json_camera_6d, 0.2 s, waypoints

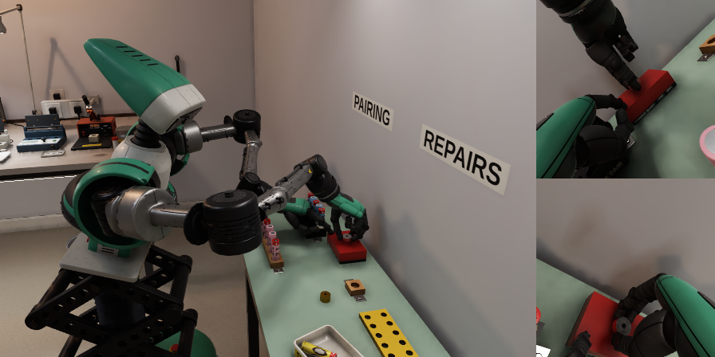R 207 149 1062, 1 93 38, 100 -3 4, 16, tips 14 30 124, 24 59 125, 6 63 125, -10 41 57, -21 41 52. L 115 161 1128, 40 86 30, -91 33 26, 0, tips 33 -78 94, 29 -110 121, 5 -40 65, -10 -38 58, -22 -37 54. Base. Camera 1402, -1 -92 -39
{"right": {"position": [0.207, 0.149, 1.062], "rotation": [-0.051, -0.376, 0.925, 0.999, -0.028, 0.043], "gripper": 0.016, "thumb": [0.014, 0.030, 0.124], "index": [0.024, 0.059, 0.125], "middle": [0.006, 0.063, 0.125], "ring": [-0.010, 0.041, 0.057], "little": [-0.021, 0.041, 0.052]}, "left": {"position": [0.115, 0.161, 1.128], "rotation": [-0.128, 0.381, -0.916, -0.906, 0.332, 0.264], "gripper": 0.000, "thumb": [0.033, -0.078, 0.094], "index": [0.029, -0.110, 0.121], "middle": [0.005, -0.040, 0.065], "ring": [-0.010, -0.038, 0.058], "little": [-0.022, -0.037, 0.054]}, "base": [0.000, 0.000, 0.000]}

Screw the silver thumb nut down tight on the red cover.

{"right": {"position": [0.209, 0.152, 1.061], "rotation": [0.687, -0.274, 0.673, 0.727, 0.250, -0.640], "gripper": 0.002, "thumb": [0.017, 0.044, 0.120], "index": [0.022, 0.051, 0.123], "middle": [0.006, 0.056, 0.123], "ring": [-0.010, 0.041, 0.057], "little": [-0.021, 0.041, 0.052]}, "left": {"position": [0.115, 0.164, 1.131], "rotation": [-0.128, 0.385, -0.914, -0.914, 0.311, 0.259], "gripper": 0.000, "thumb": [0.033, -0.078, 0.095], "index": [0.028, -0.102, 0.123], "middle": [0.005, -0.040, 0.064], "ring": [-0.010, -0.038, 0.058], "little": [-0.022, -0.037, 0.054]}, "base": [0.000, 0.000, 0.000]}
